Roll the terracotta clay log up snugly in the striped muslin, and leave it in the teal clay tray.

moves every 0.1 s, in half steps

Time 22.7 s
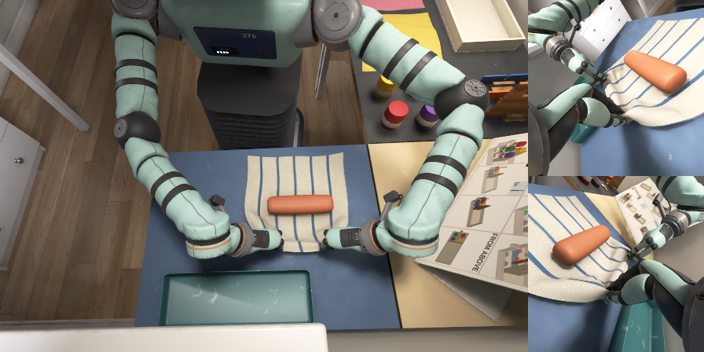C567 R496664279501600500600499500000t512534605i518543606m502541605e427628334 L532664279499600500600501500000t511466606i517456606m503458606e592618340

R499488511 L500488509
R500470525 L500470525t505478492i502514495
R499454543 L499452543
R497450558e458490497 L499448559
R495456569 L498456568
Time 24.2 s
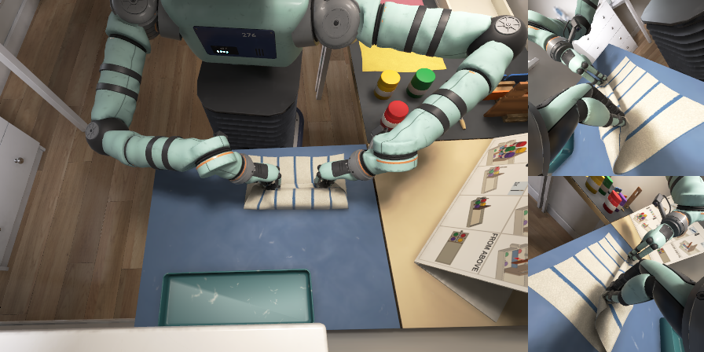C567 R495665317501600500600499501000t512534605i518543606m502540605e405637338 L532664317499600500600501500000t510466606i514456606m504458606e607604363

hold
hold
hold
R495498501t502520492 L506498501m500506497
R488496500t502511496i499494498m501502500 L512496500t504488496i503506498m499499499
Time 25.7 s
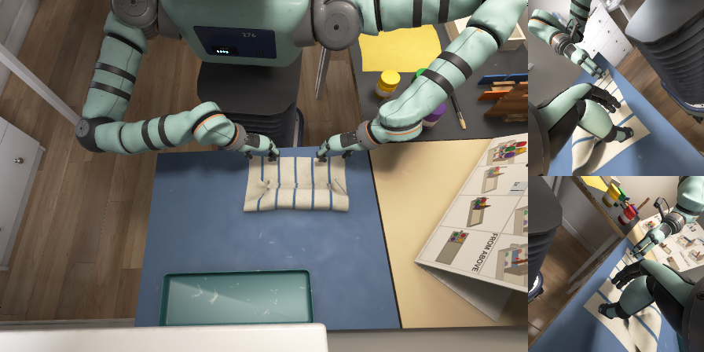C567 R491667337501600500600499501040t513513604i517565605m503565605e397640342 L539667336499600500600501501040t513487604i518434605m503435605e607586378

Rt500501500
hold
hold
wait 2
R500498500
hold
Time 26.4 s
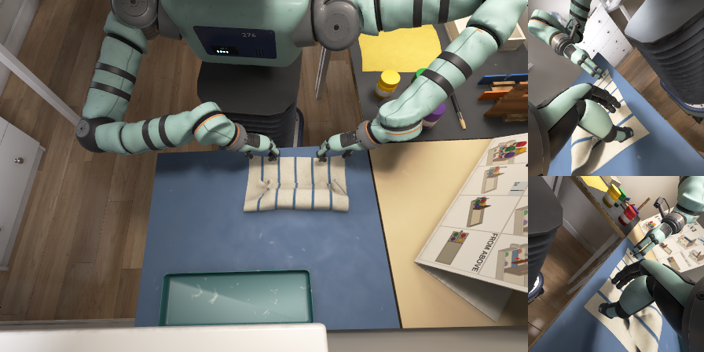C567 R491667337501600500600499501039t513513604i517565605m503565605e397640342 L539667336499600500600501501040t513487604i518434605m503435605e607586378

hold
hold
R499510502 L502512501
R499524502500502500500 L503524499
R499524502 L500524500
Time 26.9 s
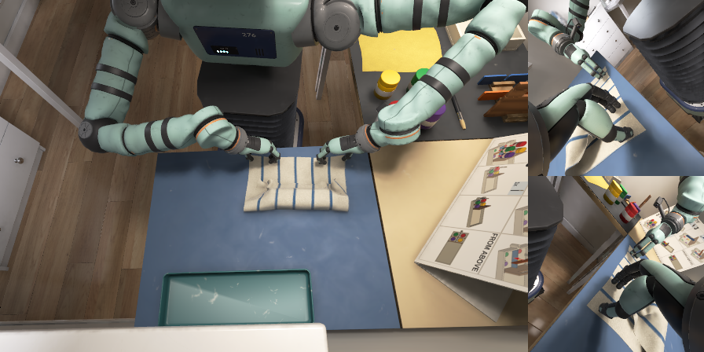C567 R491671337501600500600499500039t513513604i517565605m503565605e397642342 L540671335499600500600501500040t513487604i518434605m503435605e607589377

R499516502 L499516502
L500506504
hold
R499502502 L499502502
hold
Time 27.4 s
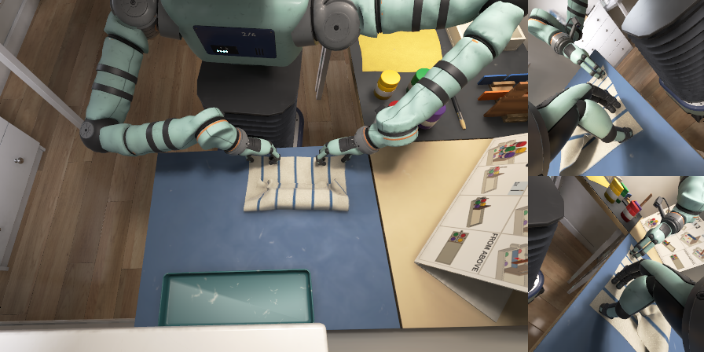C567 R491672337501600500600499500039t512513604i517565605m503565605e397643343 L539672336499600500600501500040t512487604i518435605m503435605e608590376

Rt500502500i500498500m500498500 Lt501497500i500503500m500503500
R502500501t500505500i500496500m500495500 L497500501t501495500i500505500m500505500
R504500500 L495500501
R506498501i500496500m500495500e508510502 L492498502t500495500i500505500m500505500
R506498501t501504500i500496500m500495500 L492498502t500496500i500505500m500505500
R506498501m500495500 L492498502t500496500i500505500m500505500
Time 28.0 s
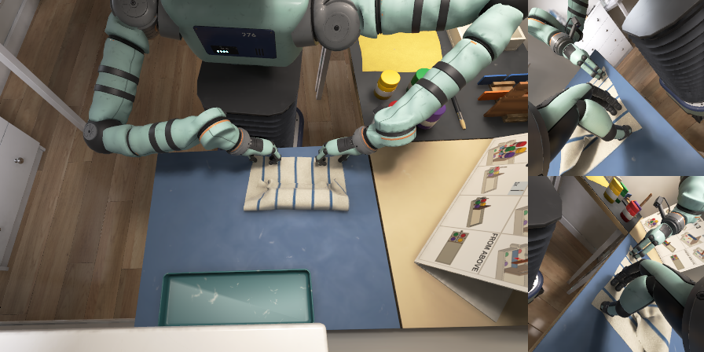C567 R492672337501600500600499500031t512517604i517561605m503560605e399644343 L538672335499600500600501500031t513483604i518439605m503440605e608591375

R505498503t500503500i500496500m500495500 L490498501t500496500i500505500m500505500
R505498503t500504500m500495500 L490498501t500496500i500506500m500505500
R506496501i500497500m500495500 L492496502t500496500i500505500m500505500
R506496501t500504500i500497500m500495500 L492496502t500496500i500505500m500505500
R505496503t500504500i500497500m500495500 L492496502t500495500i500506500m500505500
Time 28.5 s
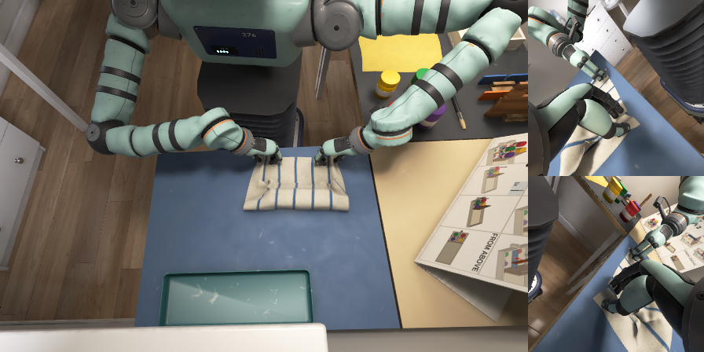C567 R494672337501600500600499500020t513521604i517556605m503553605e400644342 L536672335499600500600501500018t513478604i518447606m503448605e608593374

R505496503t500504500i500497500m500495500 L492496502t500495500i500506500m500505500
R506496501t500504500i500497500m500495500 L492496502t500495500i500506500m500505500
R506498501t500504500i500497500m500495500 L492498502t500495500i500506500m500505500
R505498503t500504500i500497500m500495500 L492498502t500495500i500506499m500505500
Rt500504500i500497500m500495500 Lt500495500i500507499m500505500
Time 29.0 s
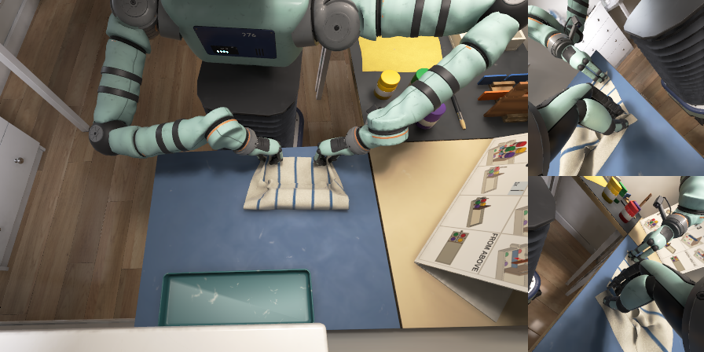C567 R496672337501600500600499500009t513527604i517552605m503545605e402644342 L534672335499600500600501501004t513472605i518455606m503455605e608594373

R500494500t500504500i500497500m500495500 L497494501t500495500i500506498m500505500
R499488497t500504500i500496500m500495500 L499486497t500494500m500505500
R498478492t500504500 L499478493t500493499i500503499
R498466483t500504500i500496500 L499466486t501490497i499505498m500503498
R498460478t500505500i500496500 L498458478t502483494i499509496m501505497
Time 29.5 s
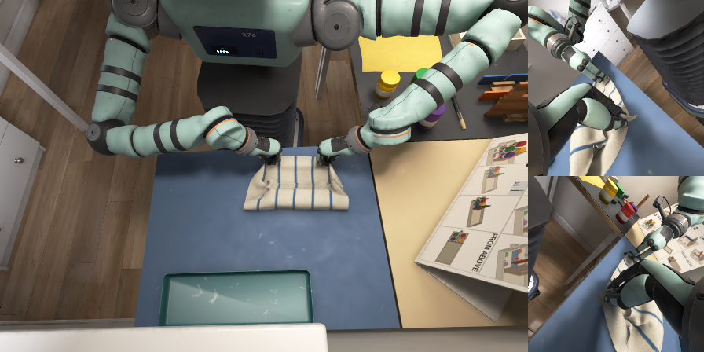C567 R497667335501600500600499500000t513531605i517547605m503540606e403640340 L534667333499600500600501501000t512469606i518459605m503461606e608593374

R498472487t500506500i500496500 L499472486t502479492i498513494m501507496
R499488497t500507500i500495500
Rt500508499i500494499 Lt502480492
Rt500503498i500493498
Rt500509497m501495498
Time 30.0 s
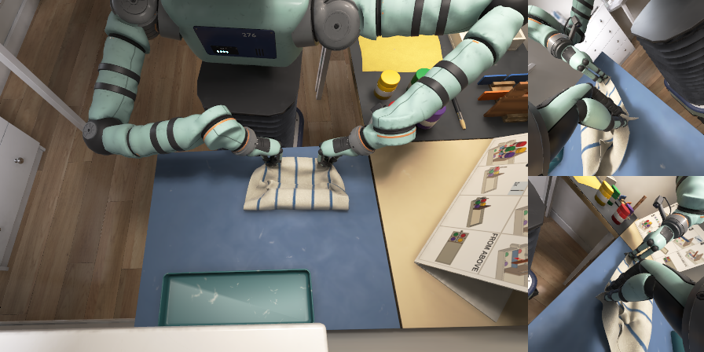C567 R497664333501600500600499500000t513533606i518544606m503541607e403637339 L534664331499600500600501501000t512468605i518460605m503461605e608592374

Rt500516495i499490496m501493496
Rt501523493i498487495m501492496
Rt501524491i498486494m501492495
hold
Rt502523491
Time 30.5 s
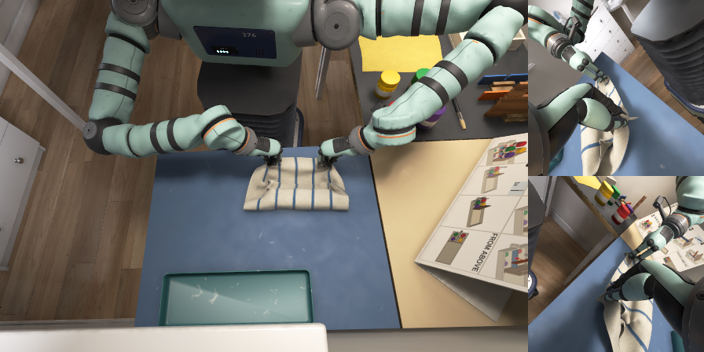C567 R497664333501600500600499500000t514534606i517544606m505541607e403638339 L534664331499600500600501501000t512468605i518460605m503461605e608592374

hold
hold
R499474481 L501474482
R498450460 L500450459
R498446443 L499448444
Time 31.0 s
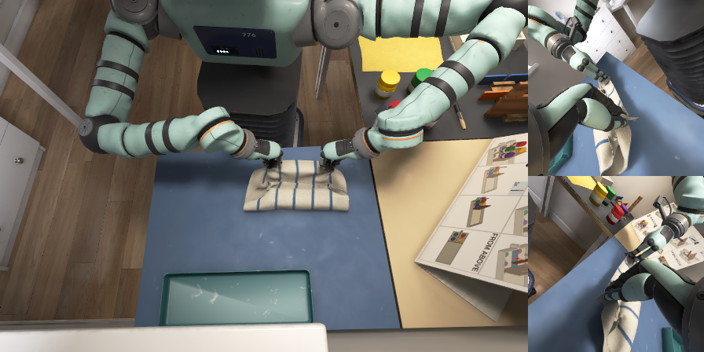C567 R497657326501600500600499500000t514534606i518544606m505542607e404633337 L534658325499600500600501500000t512468605i518460605m503461605e608593372

R499456433 L499456433e496532459
R500474424 L500474424e489546443
R498492418 L498492418e484554436
R498514418 L500514419
R498530423 L500528424
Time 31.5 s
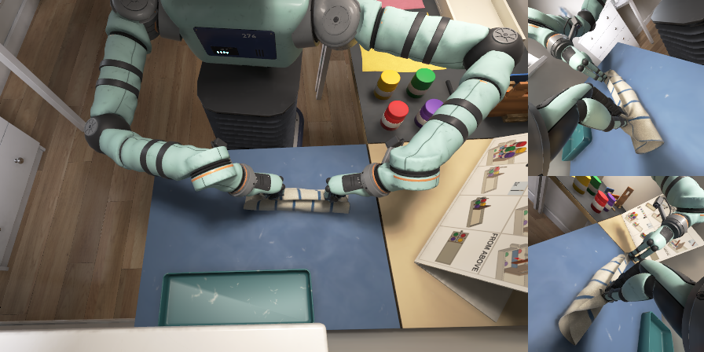C567 R497656304501600501600499500000t514534606i518544606m505542607e410629335 L534656303499600501600501500000t512468605i518460605m503461605e604605358

R497538436 L497538436
R498542451 L499544449
R497542464 L500542463
R498538476 L499538477
R497524489 L499524490
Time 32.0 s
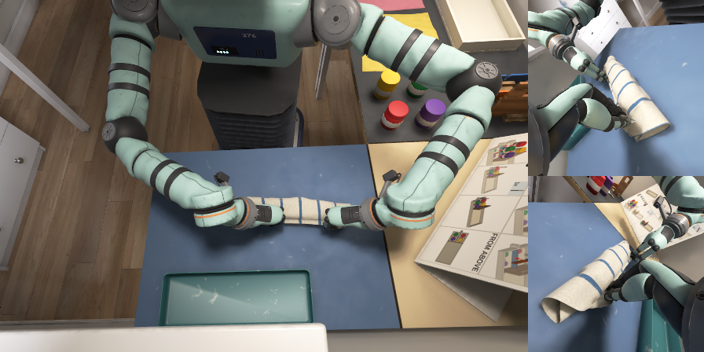C567 R497667293501600501600499500000t514534606i518544606m505542607e417634335 L534666291498600500600502500000t512469605i518460605m503461606e599616348

hold
R499500502
hold
hold
L501500503
Rt500522492i499486494 Lt503481493i498511495m501505497
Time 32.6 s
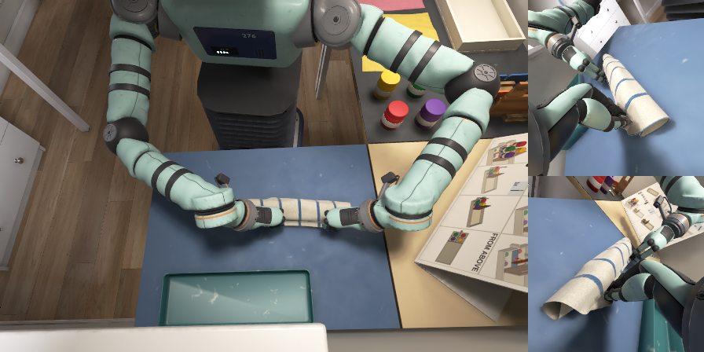C567 R497667292501600500600499500000t514534606i518544606m505542607e417634335 L534667291499600500600501500000t512469605i518460605m503461606e599617348

R492496502t499509497i500497499m498500498 L505498503t501495499i500497501m500491501
R487494502t498487500i500516501m499519500 L511496504t500521502i502471504m499468503
R483492502t498474499i500525500m498530500 L516494504t500538499i498457501m500459500
R483486502t499470499i499524499m499526499 L514484503t500539498i499462499m501462498
R489470503t500479498i499517498m499516498 L508462502t501525497i497473495
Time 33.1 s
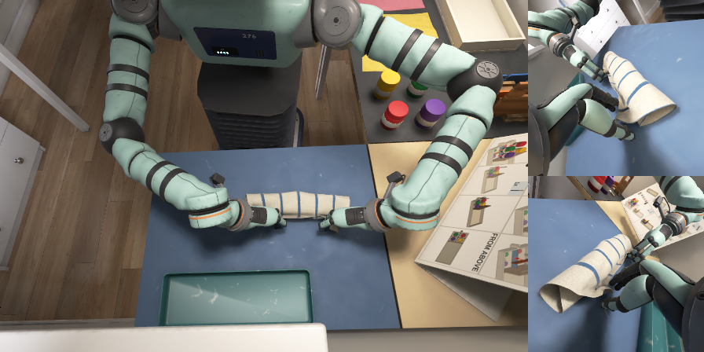C567 R494666292501600500600499500037t513516606i519565607m504567607e415634335 L537666291499600500600501500060t512497606i519426608m503424607e600615350

R494456503t500491499 L500442504500496500500i499487497
R495444501500502500500m500502499 L489440507500482500500i499494498
R492440502500508500500i500501500 L481450512500468500500
R479456500500522500500 L478472515500458500500
R470472497500534500500 L474490517501452498500
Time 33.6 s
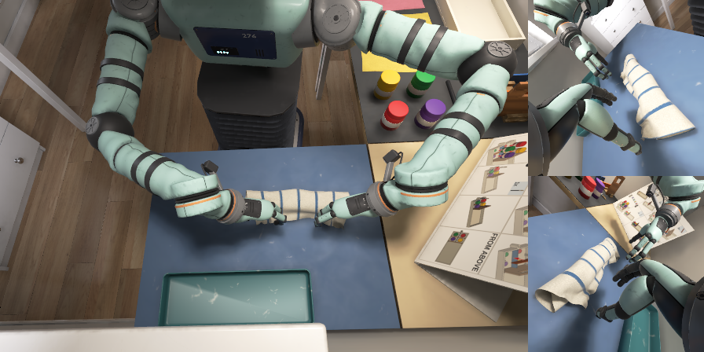C567 R492654292501600500600499492053t513507605i518572605m503572605e411627334 L534654293499600500597501523081t513508604i517414605m504414605e602608354

R466480495500538500500 L470496517500448500500
R465484494500538500500 L470496515500448500500
R465486496500536500500 L474496517500450500500
R465486496500536500500 L471496518500448500500
R466486495500538500500 L470496520500448500500
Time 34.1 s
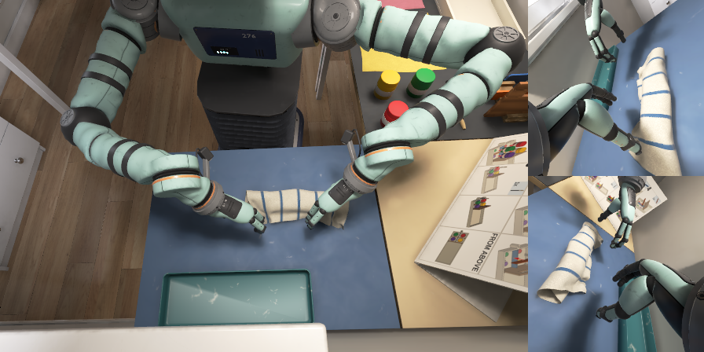C567 R482650290501600500590499457053t513507605i518572605m503572605e400623336 L527654297500600500575500566081t513508604i517414605m504414605e603603356

R465486494500538500500 L471496518500448500500
R464484495500538500500 L472496516500448500500
R465484496502536501500 L470496515500448500500e473504459
R466486495502536501500e485488505 L470496515500448500500e467508453
R466486495499538502500 L472498516500450500500
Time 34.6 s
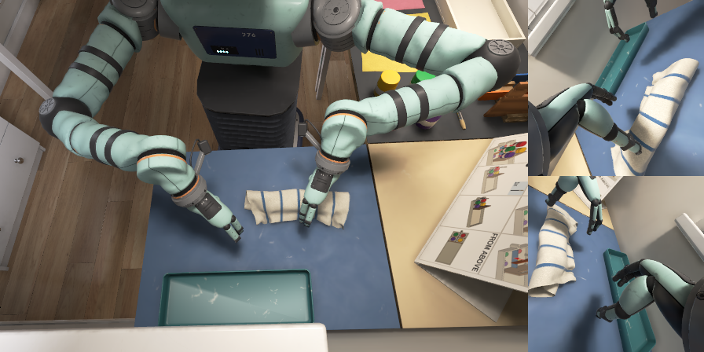C567 R473646288501600500569500427053t513507605i518572605m503572605e393618338 L519654301501600500534500594081t513508604i517414605m504414605e598604348

R465488496499538502500 L476510514500456500500
R470486497500532500500 L481516512500466500500
R482490499500518500500 L489510507500482500500
L495500504
hold
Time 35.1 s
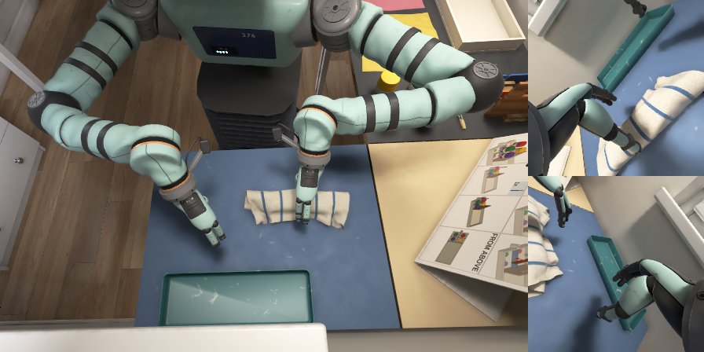C567 R467645287500600500550500414053t513507605i518572605m503572605e390615339 L515657303500600500510500600081t513508604i517414605m504414605e591607340

R501496503500500500500
hold
L500502504500498500500t500496500i500503500m500503500
L499520513500492500500t500495501i500504501m500501500
L498536520500490500500t500489502i500507501m500503500
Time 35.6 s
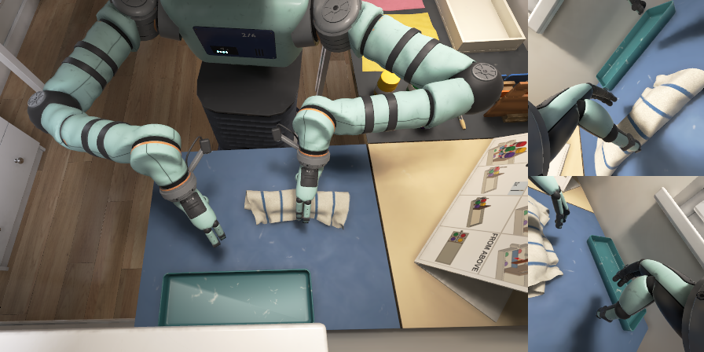C567 R467644287500600500550500414053t513507605i518572605m503572605e390615339 L515659304500600500507500600076t513505605i517417605m504415605e591608339

L498544515t500498500i500502500m500501500
L500546509500498500500t499502500i500499500
L500536504
L498522503
L498508503
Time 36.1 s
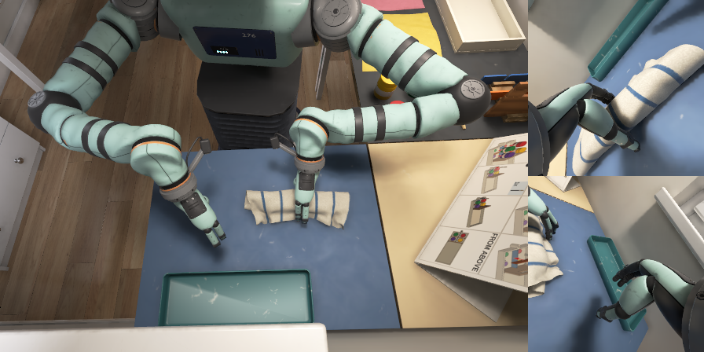C567 R467644287500600500550500414053t513507605i518572605m503572605e390615339 L515670306500600500504500600076t512505605i517417606m504416605e590615338

hold
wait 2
Li500499500
Lt500496500i500505500m500506500
Lt500490500i500511500m500512500
Lm500512500
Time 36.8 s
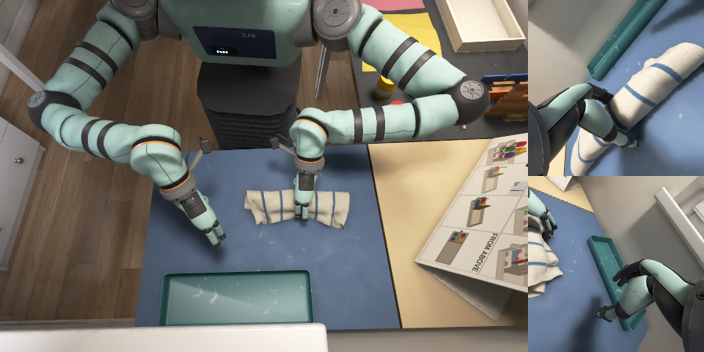C567 R467644287500600500550500414053t513507605i518572605m503572605e390615339 L515670306500600500504500600062t513499605i517424606m504424605e590615338

Lt500492499i500509499m500512500
Lt500492499i500510499m500512500
Lt500491500i500511500m500512500
Lt500489500i500512500m500512500
Lt500498500i500501500m500501499
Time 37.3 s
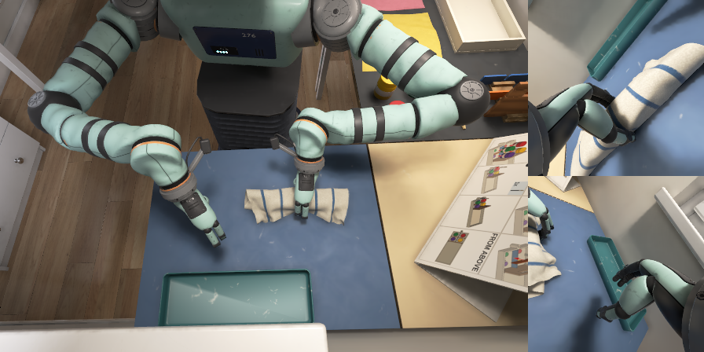C567 R467644287500600500550500414053t513507605i518572605m503572605e390615339 L515670306500600500504500600047t513493605i517434606m504434606e590615338

Lt501479497i500511498m500507497
L499498502t503463490i500522494m500512495
Lt504454484i499529491m500516495
Lt504454484
Lt504454483i499530490m500517494
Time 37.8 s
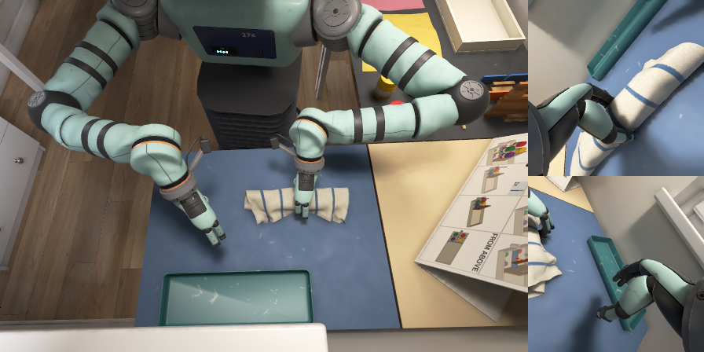C567 R467644287500600500550500414053t513507605i518572605m503572605e390615339 L515670306500600500504500600045t513492605i516434605m503434605e590615338

Lt504453483i501531490m501519495
L501482503t505452481i501532489m501520494
L501456503
L492432493t505451481i500533489m501521494
R498496503 L484416484
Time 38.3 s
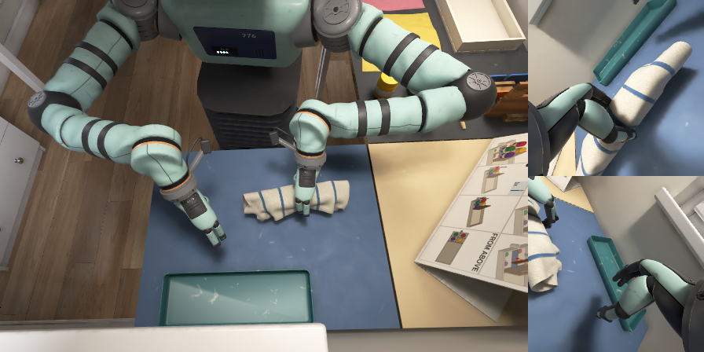C567 R467644287500600500550500414053t513507605i518572605m503572605e390615339 L515660305500600500504500600044t516492605i511435605m502436606e590611338

L468428463500498500500
L451456437t502450480i505533489m501520493
L440480424498496499500i505533488m501521493
L437490420
L437492420497498501500i502534488
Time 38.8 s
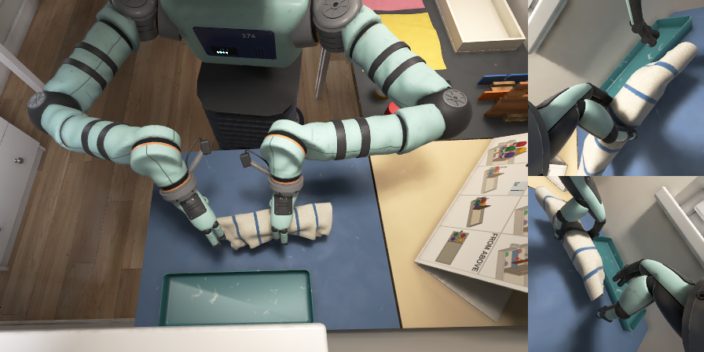C567 R467645286500600500550500414053t513507605i518572605m503572605e390615339 L500653286501600501501499600044t517492605i514435605m503436606e576609327

L437488420497498501500
L437490420497496501500
L437492420t502449479m501521492
L442498421497496501500
L445504423i500534487
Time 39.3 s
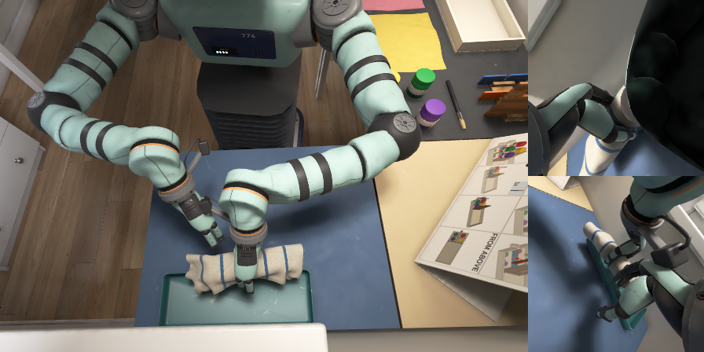C567 R467645286501600500550500414053t513507605i518572605m503572605e389615339 L484652263499600501499499600044t517492605i517436606m504436606e554612319

L457520434
L474532453
L490526473t502448479m499522492
L499508490496498500500i498534487
hold
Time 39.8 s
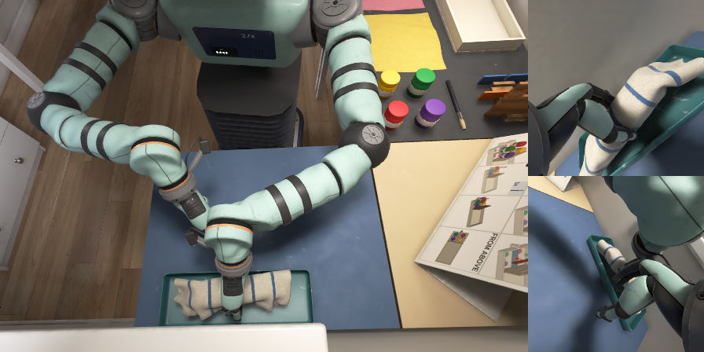C567 R467644286500600500550500414053t513507605i518572605m503572605e390615339 L479658253500600501498499600044t516493605i518436606m504437606e542617317

L502494504t502450481i498533488m500522493
Lt501452483i499531489m500521493
L501494503498500499500
Lt501453485i498530490m499520494e490518501
L498492503t501454485e484550504
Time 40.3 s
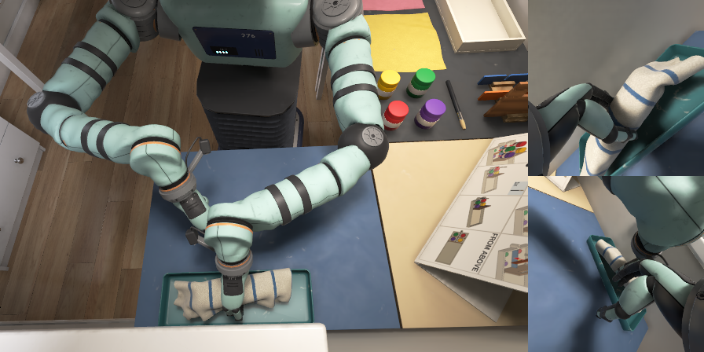C567 R467644286500600500550500414053t513507605i518572605m503572605e390615339 L479658253500600500498500600044t516493605i517436606m503437607e542618317

Lt501455486i501529491e477570508
Lt501452484i499531490m500520493e470574513
Lt502450482i498532488m499521492e462570518
Le455566523
L501496505t502451483i497530489m499520493e449560524
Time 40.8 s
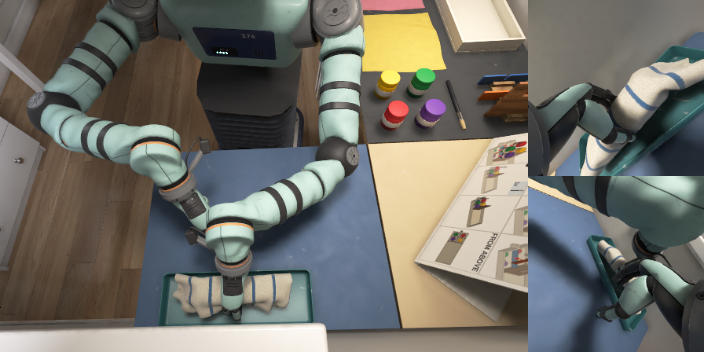C567 R467644287500600500550500414053t513507605i518572605m503572605e390615339 L479658253500600500498500600045t513495605i523438606m505437607e534637321

Lt503451484e444550526
Lt504451484i493528490e440540528
Le438532529
Lt505452485m500520493e439522527
Le439514527
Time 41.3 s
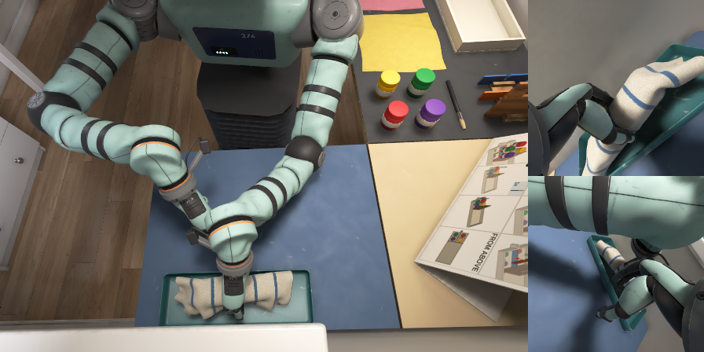C567 R467645287500600500550500414053t513507605i518572605m503572605e390615339 L479658253499600501498499600045t513495605i515437606m503438607e518649329

L499492502t504451484e439506527
L499494502t504451484i502530489e444500526
L501508503
L503526502497500498500
L504532493e524512495
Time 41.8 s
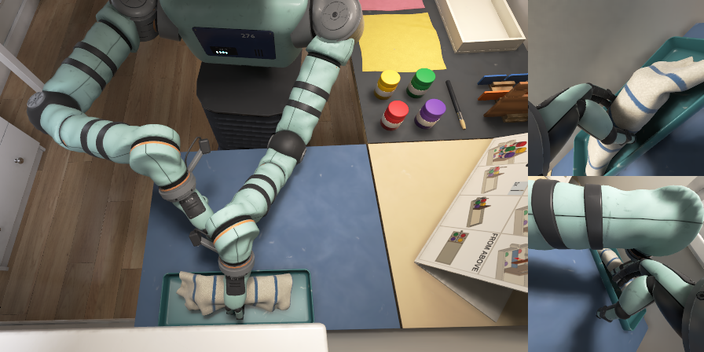C567 R467644287500600500550500414053t513507605i518572605m503572605e390615339 L479663253501600500498500600044t512495605i523439606m505437607e508653336

L502530488i494528490e531502486
L500518491t505452485i493527490e523496488
L499502497
hold
Lt506451484i500529489
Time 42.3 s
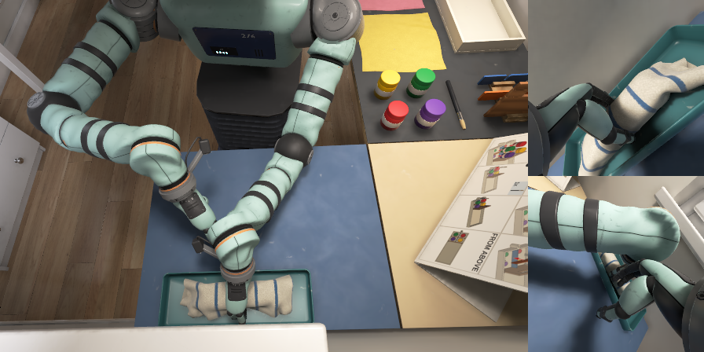C567 R467645287500600500550500414053t513507605i518572605m503572605e390615339 L479668251501600499498501600045t512495605i515438606m503437607e512653334

Lt506449482i502531488m501521492
hold
Lt505448481
Li500531488
Lt505447480m500521492
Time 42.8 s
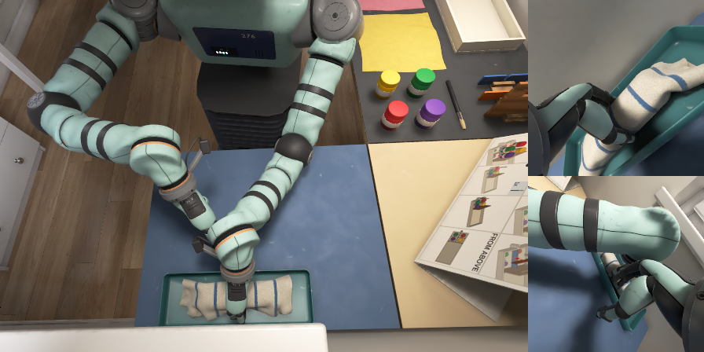C567 R467645287500600500550500414053t513507605i518572605m503572605e390615339 L479668251501600499498501600044t512495605i518438606m504437607e512653334

hold
Lt505447481
Lt505448481
hold
Lt505449482i497530489
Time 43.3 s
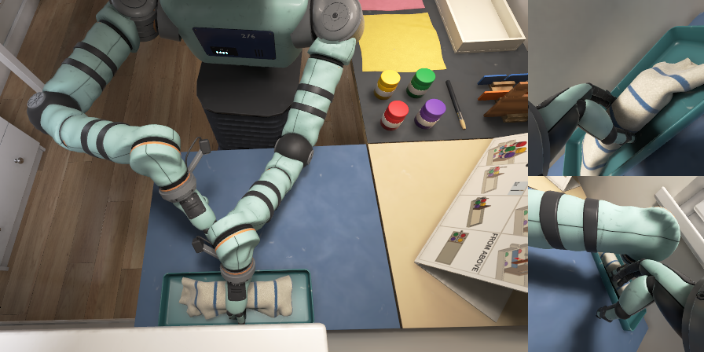C567 R467645287500600500550500414053t513507605i518572605m503572605e390615339 L479668251501600499498501600044t512495605i520439606m504437607e512653334

hold
Li497529489m500521493
Lt505450483m500520493
Lt504451484i497528489
hold
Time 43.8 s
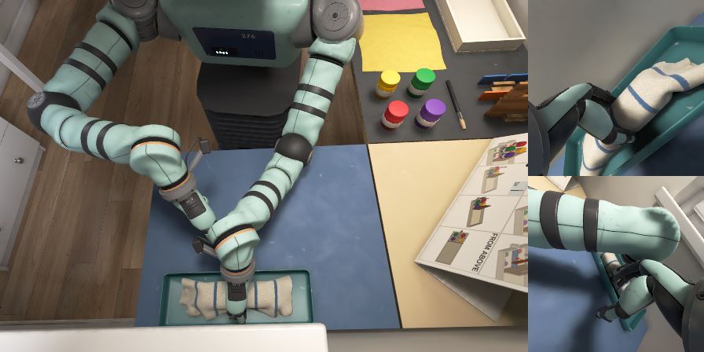C567 R467645287500600500550500414053t513507605i518572605m503572605e390615339 L479668251501600499498501600044t513495605i522439606m504437607e512653334

hold
L501494503i493527490
Lt505451485i492525491
Li494526490
Lt506450483i500529489
